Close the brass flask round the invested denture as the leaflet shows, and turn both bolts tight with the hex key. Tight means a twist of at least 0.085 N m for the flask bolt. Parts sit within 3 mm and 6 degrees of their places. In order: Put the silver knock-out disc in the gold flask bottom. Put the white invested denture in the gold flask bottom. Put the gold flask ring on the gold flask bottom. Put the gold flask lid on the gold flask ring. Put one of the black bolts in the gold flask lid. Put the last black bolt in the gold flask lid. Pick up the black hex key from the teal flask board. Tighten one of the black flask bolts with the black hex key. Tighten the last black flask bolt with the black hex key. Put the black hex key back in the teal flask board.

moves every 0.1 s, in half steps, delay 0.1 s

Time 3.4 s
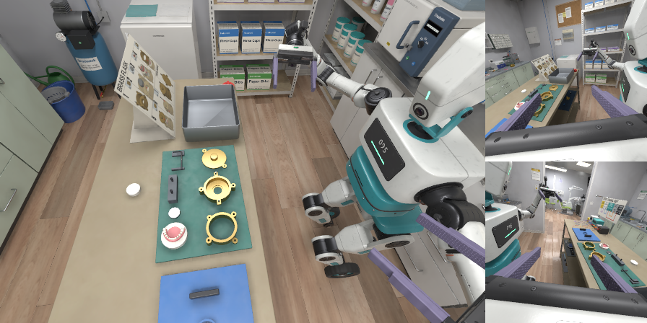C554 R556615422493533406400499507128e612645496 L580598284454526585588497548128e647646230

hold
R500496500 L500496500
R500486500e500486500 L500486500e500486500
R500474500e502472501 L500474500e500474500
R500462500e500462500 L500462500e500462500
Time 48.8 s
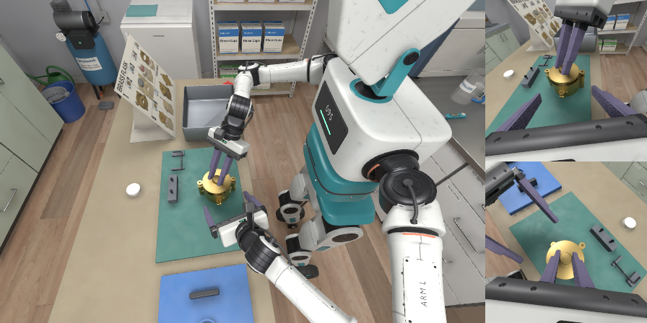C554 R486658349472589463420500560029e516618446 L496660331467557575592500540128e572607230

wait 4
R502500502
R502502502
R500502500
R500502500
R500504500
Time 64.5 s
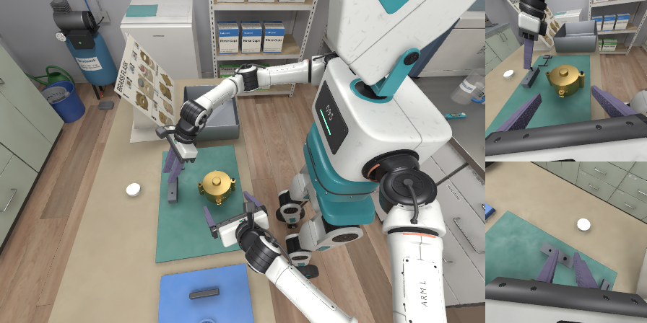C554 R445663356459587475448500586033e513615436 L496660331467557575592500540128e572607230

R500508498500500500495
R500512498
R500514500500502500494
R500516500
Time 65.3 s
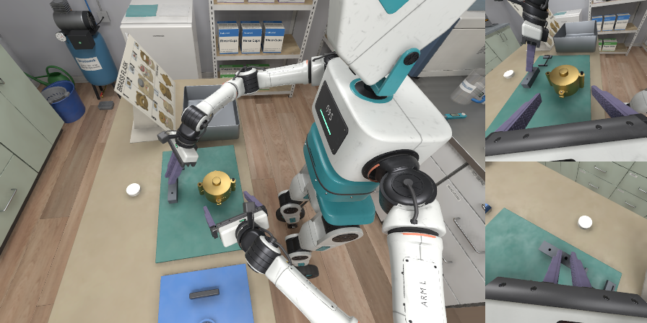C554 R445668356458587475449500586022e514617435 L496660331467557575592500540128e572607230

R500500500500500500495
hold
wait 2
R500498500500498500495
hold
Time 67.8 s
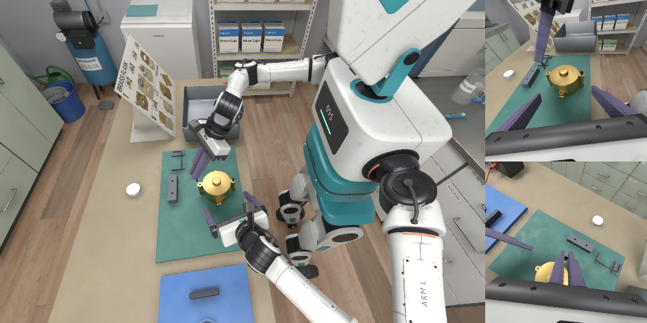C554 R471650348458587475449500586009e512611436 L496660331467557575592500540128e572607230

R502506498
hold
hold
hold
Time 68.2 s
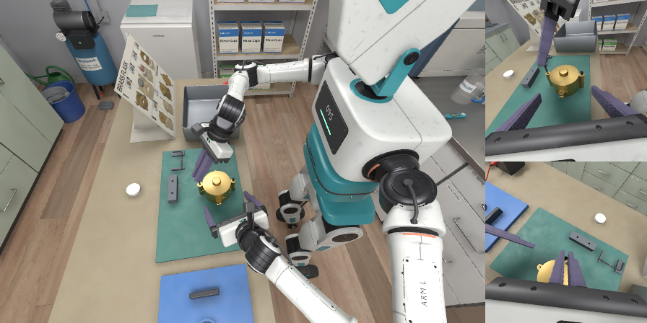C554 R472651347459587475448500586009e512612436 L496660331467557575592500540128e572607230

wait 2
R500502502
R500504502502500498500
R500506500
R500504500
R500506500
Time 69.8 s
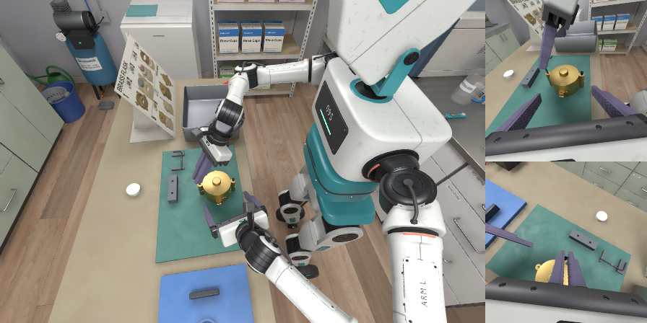C554 R471655347459588476448500586009e513614436 L496660331467557575592500540128e572607230

R500522500
R500518500
R500514500
R500508500
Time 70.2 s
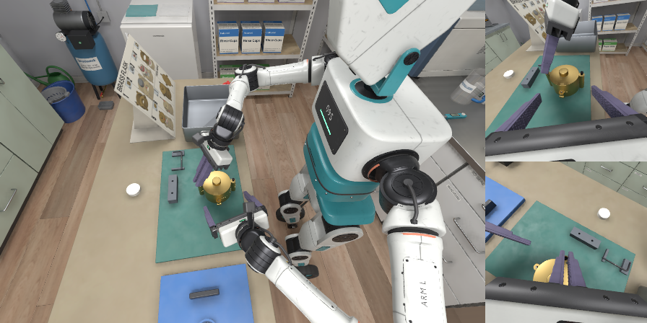C554 R471660347459588476448500586009e514616436 L496660331467557575592500540128e572607230

R500504500
hold
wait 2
R500502500500500500513
hold
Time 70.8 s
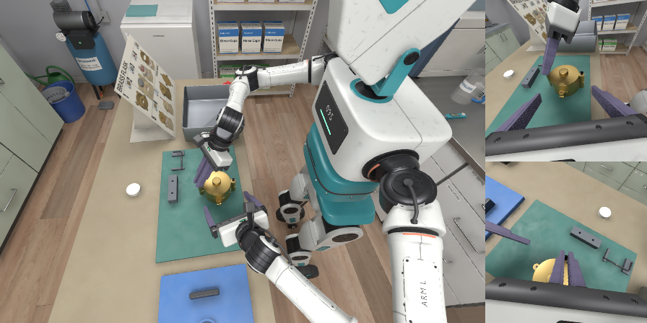C554 R472661348459588476448500586009e514616436 L496660331467557575592500540128e572607230

hold
hold
hold
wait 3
R500482500
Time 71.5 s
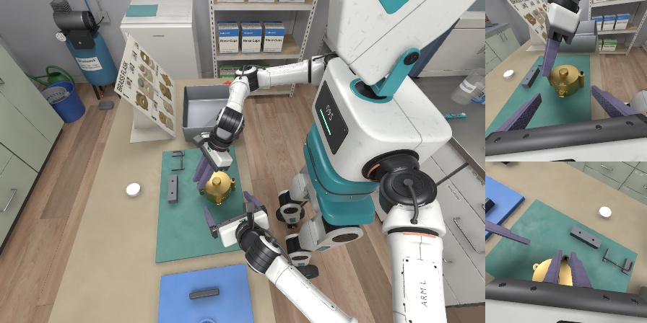C554 R472661348459588476448500586022e514616436 L496660331467557575592500540128e572607230

R500464502500500502500
R499450514502492506500
R496444530503482508508
R497448542505476512500
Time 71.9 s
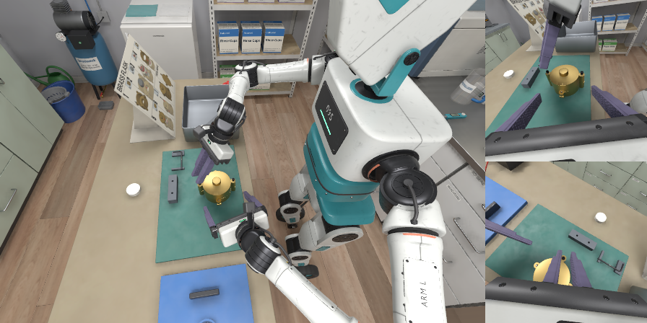C554 R471651351458587474443497582022e513611440 L496660331467557575592500540128e572607230

R497456550505472516500 L496496504
R497460554507468516500 L481476521
R497458554507468516500 L461458542500500500460e447498517
R497460552505468516500 L448456555498502500460
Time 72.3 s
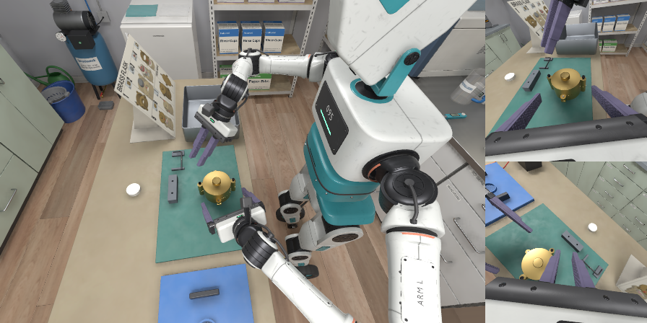C554 R471641362453582467427484566030e517607455 L492655336467557575592500540128e566607232

R497462552505468516500 L444464559496502498460
R499460552507468516500 L446480559492504497500
R499458552507468518500 L450496555486508497460
R499460554507470518500 L453506553486510497460
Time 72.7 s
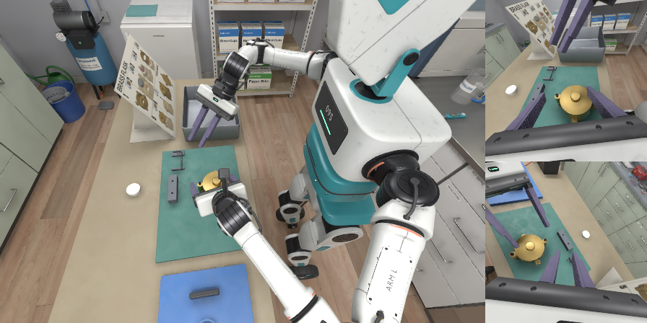C554 R470632374451577459416471545030e525605469 L480651349472563573593500536088e547608242

R499462552505470516500 L451510553486508497460
R499462548505468516500 L451512551486508497469
R499468542507468516500 L451510551486508497500
R498478526507468516500 L453510553486508497500
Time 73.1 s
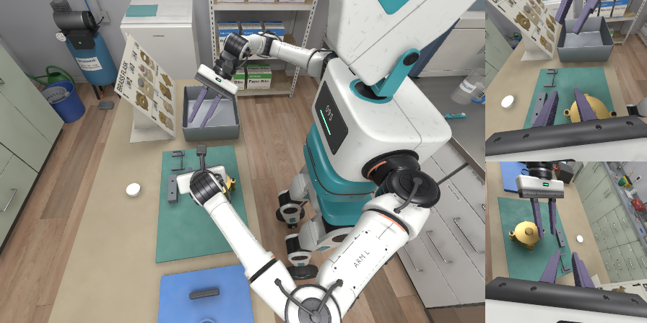C554 R470624385452573451412458523030e534603480 L469653361479571567596501529040e531607258

R499488512507468516500 L451510553486508497500
R499492508507468516500 L451512551484508497500
R501492508505468518500 L451512551484508497500
R502492506505468518500 L453514551486510497500
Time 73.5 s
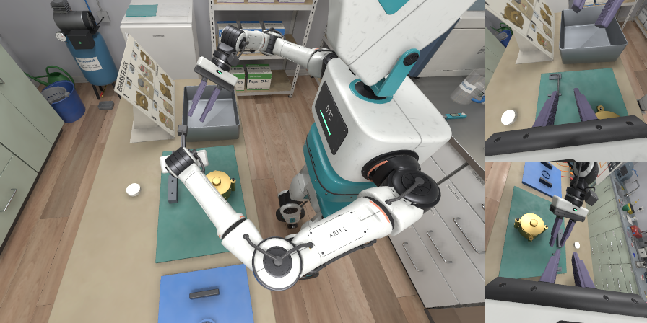C554 R470621387456569443416446499030e538604484 L458656373487579560598500522040e520605278

R502494506507470516500 L455518549486510497500
R502494506507470516500 L464530538488506499500
R502492506505468518500 L474540524492502499500
R504492506505468518500 L485548511
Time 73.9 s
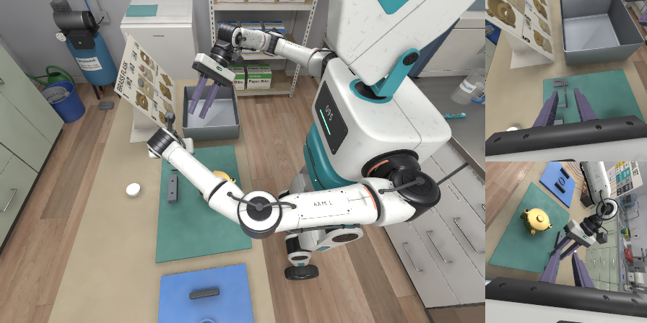C554 R470620389462566436427435477030e540605485 L451662381492584554599499516040e516605299

R504492506507468516500 L494548504
R501492508507468516500 L498540500
R502494506507468518500 L498528500
R503494508507468518500 L500514500
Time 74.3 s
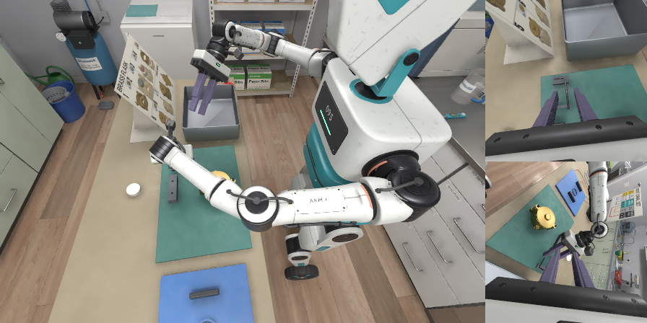C554 R471618390469565430445428458030e540606485 L450671382492584554599499516040e516609301

R503494508505468516500
R503494508505470516500e494496496
R503494508507470518500
R503494508507468518500
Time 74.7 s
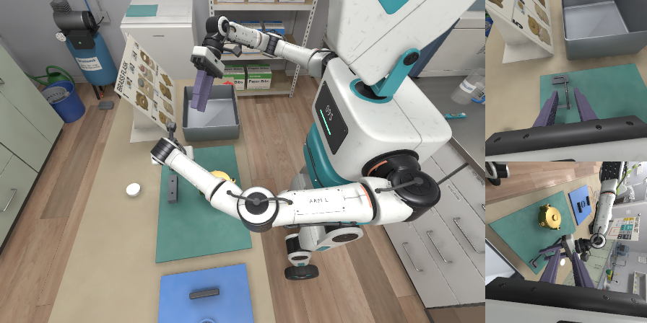C554 R472616392478564427467424444030e539606484 L450671382492584554599500516040e516609301

R503494508507468516500
R502496506505476514500
R502498504503484510500
R502498502502490504500 L500500500
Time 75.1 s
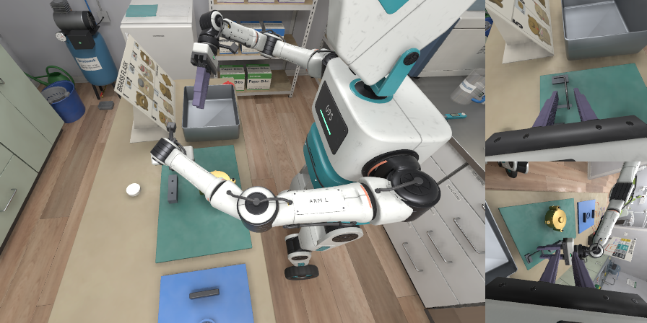C554 R472616394485565426487424436030e537606482 L450671382492584554599500516040e516609301

hold
hold
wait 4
L500502500500500500493
L500504500500502502500
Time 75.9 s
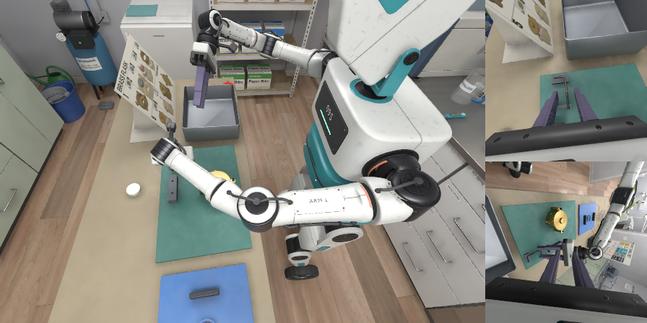C554 R472615394486565425488424436030e536606482 L450671382492584554599500516040e516609301

L500506498
L500508498500502500493
L500514498
L500518500500502500496
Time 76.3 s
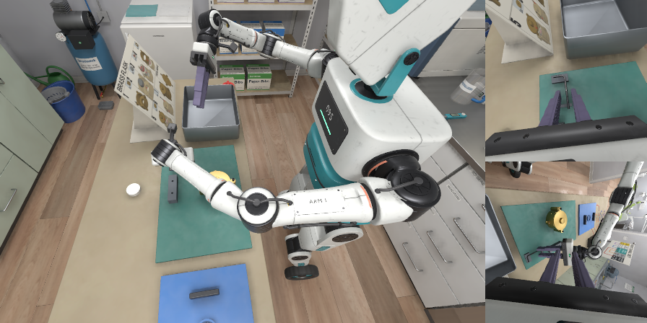C554 R472615394486565425488424436030e536606482 L450673382492584554599500515026e516610301

L500516500
L500512500
hold
L500502500
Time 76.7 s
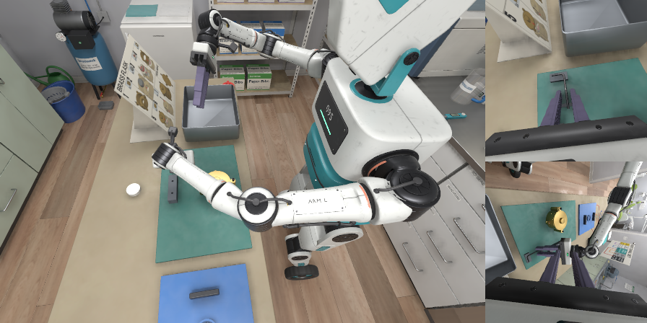C554 R472615394486565425488424436030e536606482 L450676381492584554599500514022e517612302

L500500500500500500493
hold
L500500500500500500494
hold
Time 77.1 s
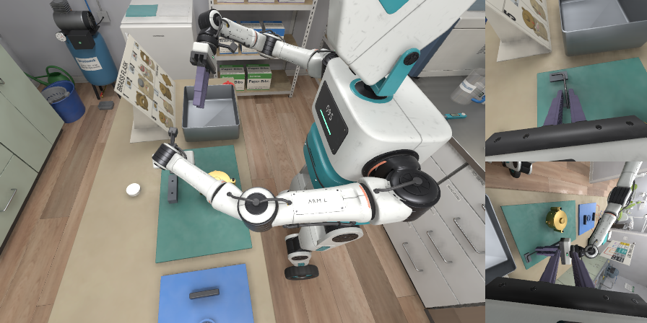C554 R472615394486565425488424436030e536606482 L450676382492584554599500514008e517612302

L500500500500500500497
hold
hold
hold
L500488500500500500497
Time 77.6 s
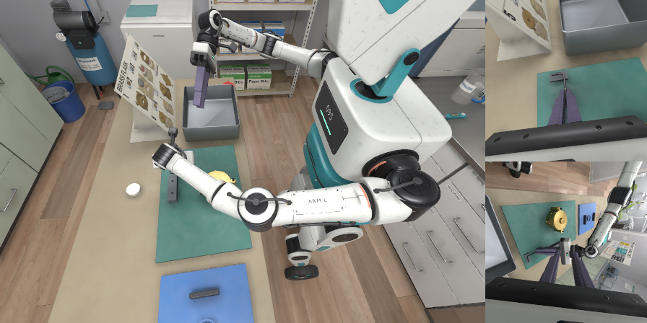C554 R472615394486565425488424436030e536606482 L450676382492584554599500514005e517612302

L500474500502500500500
L504460496506502500500
L510452493510504499504
L517452489520510499500
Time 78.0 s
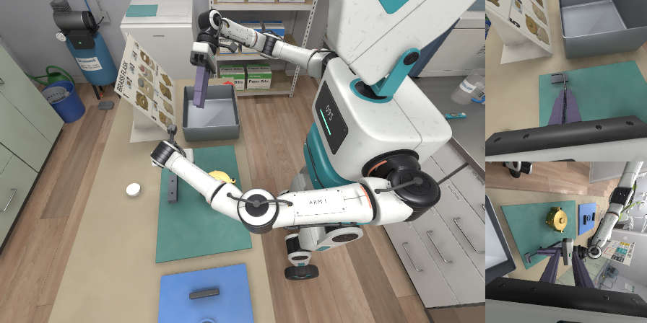C554 R472615394486565425488424436030e536606482 L451670381492582556599500513005e516609297

L523456485528514498500
L525458482532514498500
L527456482532516498500
L527456482532516498500
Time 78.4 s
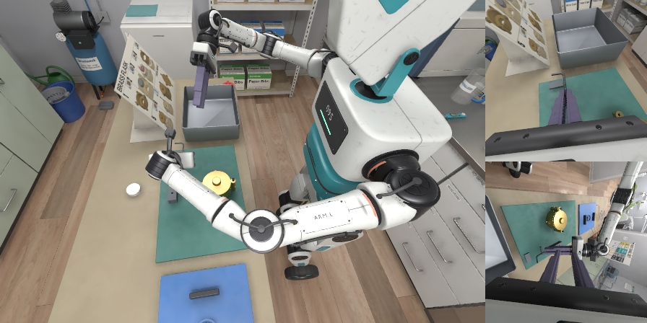C554 R472615394486565425488424436030e536606482 L456659378499569573600498503005e519614286

R500502500 L527456482532516498500
R499508492 L527458480532516498500
R497516482500502500500 L527456478532514498500
R496526474 L527456478532514498500
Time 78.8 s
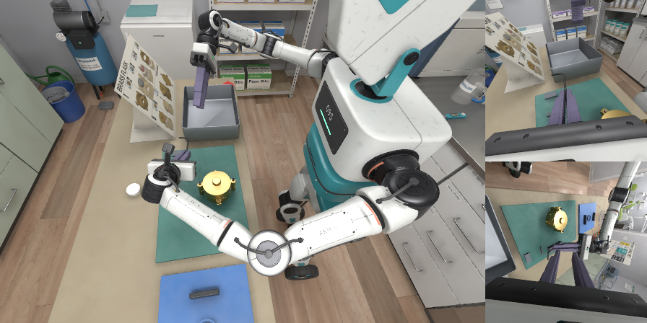C554 R472616393486565426488424436030e536607482 L462649373509549587600498491005e523620279

R494532468500502500500 L525458480530514498500
R492532465 L521466483524512500500
R494532466502502500500 L515474487518510499500
R496526472 L508486493
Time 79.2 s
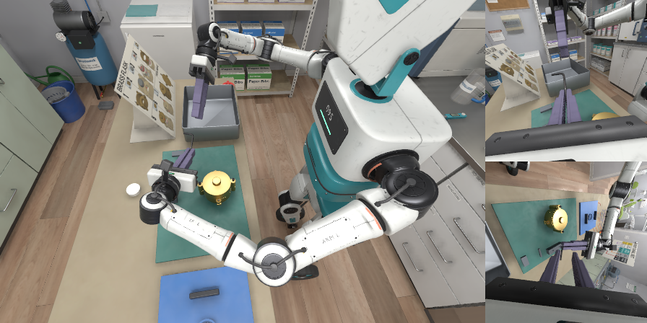C554 R471623385485565426487424436030e534610479 L467641369518530594598500481005e525623278

R497518482500502500500
R499508490 L500500502500500500500
hold
R500500500 L500500500
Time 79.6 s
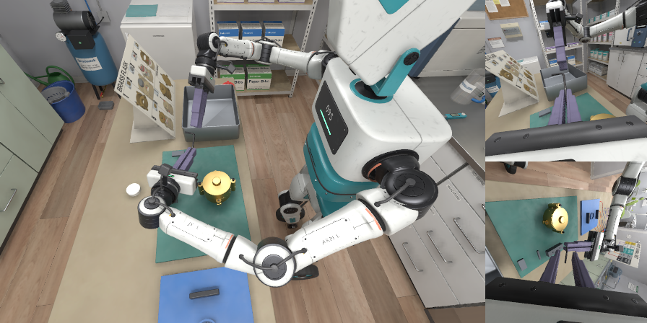C554 R470627382485566426486425436030e533611477 L468640368520528594598500480005e525624278

hold
hold
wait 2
R497508490500500500488
R495518480
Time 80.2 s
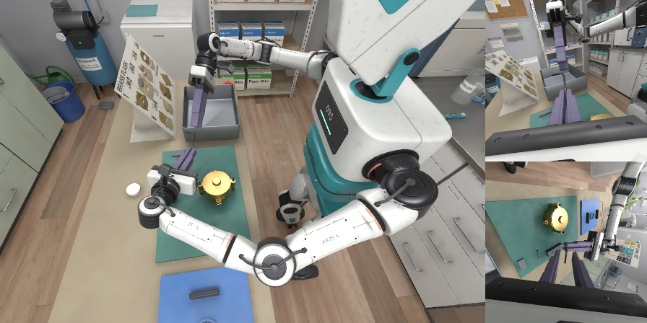C554 R470627381484566426486425436030e532611477 L468640368519528594598500480005e525624278

R494530468
R493536459
R492532463500500502500
R494522474
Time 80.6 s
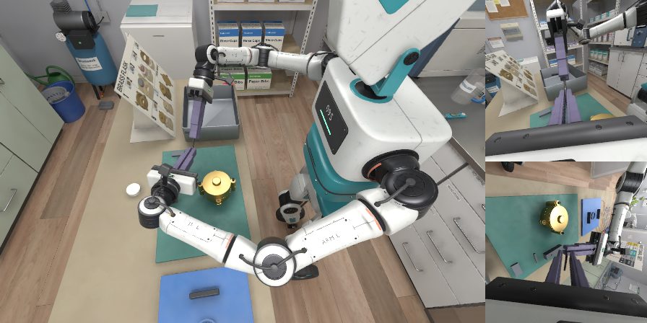C554 R469634373485566426487425436018e530614473 L468640368519528594598500480005e525624278

R495516484
R497512488
R498506494
hold
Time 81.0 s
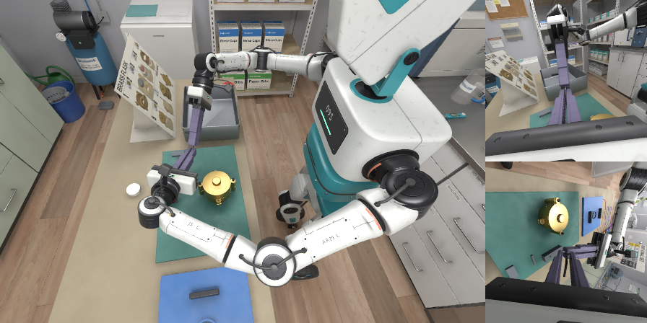C554 R468637370484566426487425436018e529616471 L468640368519528594598500480005e525623278

hold
R500500500500500500482
hold
hold
hold
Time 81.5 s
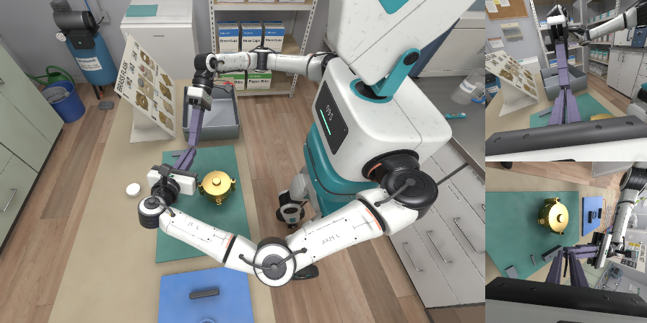C554 R468637370484566426487424436005e529616471 L468640368520528594598500480005e525624278

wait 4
L500498500500500500519
hold
hold
hold
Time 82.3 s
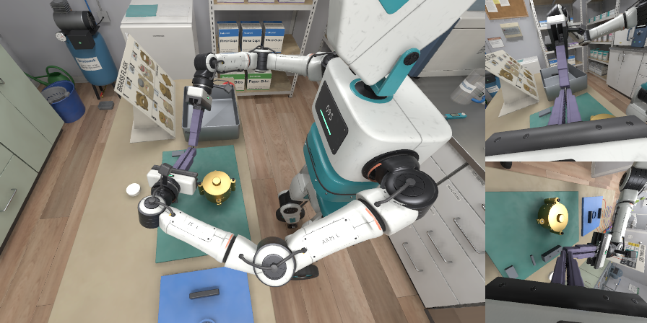C554 R468637370484566426487424436005e529616471 L468640368519528594598500480015e525623278

hold
hold
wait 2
L495496480
L495490458
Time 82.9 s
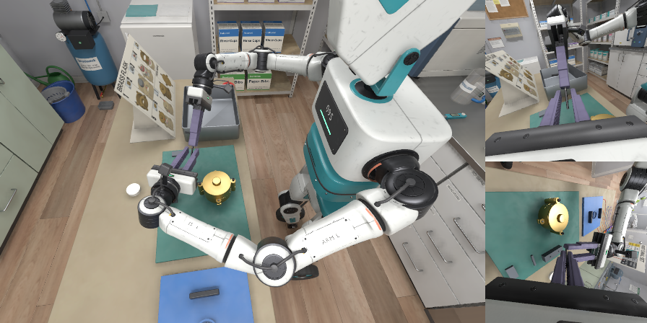C554 R468637370484566426487425436005e529616471 L468640368520528594598500480024e525623278

L502490442498492500500
R502500498 L514496437492486499540e539498422
R510500495508496501500 L530508442488480499540e558498403
R521502489516492501500 L545518453486474499540
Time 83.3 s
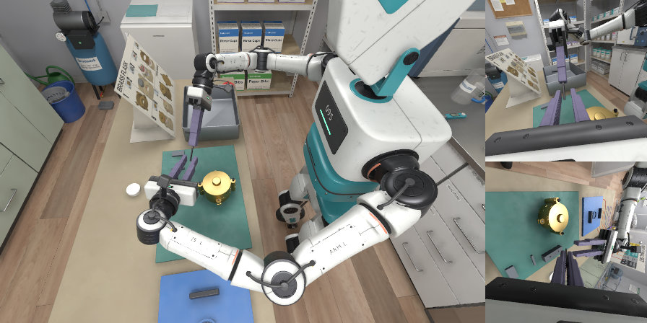C554 R468637370485566427487425435005e528615471 L469638355512532594599499488024e533622262

R533504482524486502500 L551522455484472497540
R541504479528482502500 L553518455484472497540
R544506477532482502500 L553518457484472499540
R546504477532482500500 L553520457484472499540
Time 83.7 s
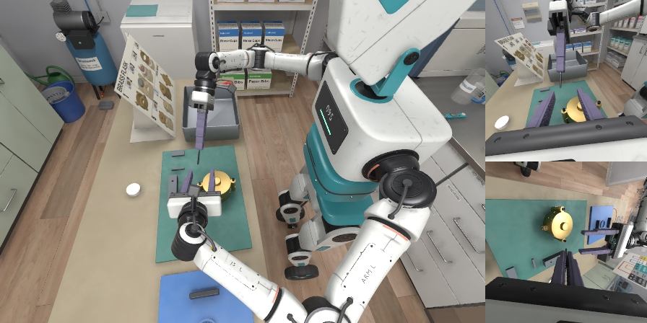C554 R476638366491579439496438421005e522609464 L480643345491543590599498511074e552619242

R546504477534482500500 L555520455486472497540
R546504477534480502500 L553520457486472497524
R544502477532480502500 L547526461486476497500
R543502479532482502500 L536532468488480499500
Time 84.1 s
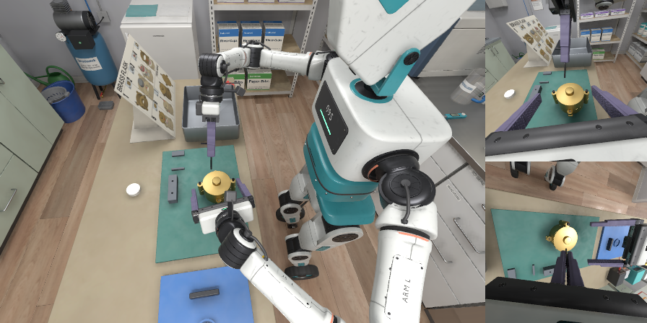C554 R486639361497592460510461409005e515601451 L492648335472553580594499533128e569610232

R543502479532482502500 L523542481492488499500
R541502479532482502500 L512548493
R541502479532482500500 L504544498
R539502480530482500500e492460429 L500532498
